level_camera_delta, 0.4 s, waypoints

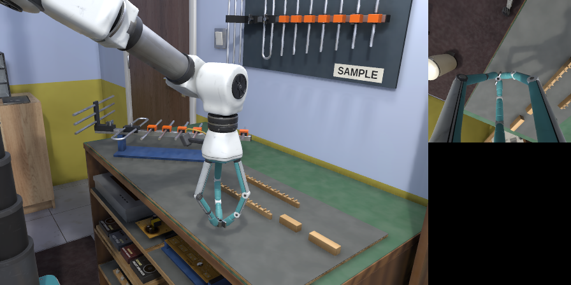R 19 394 660, 0 100 0, 79 0 61, 8, tips 0 -12 199, 7 4 199, -11 6 199. Base. Camera 453, 1 32 95, 100 -2 0

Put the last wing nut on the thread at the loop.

R426474636500492501492t500508497i494495497m509489495 B500500500
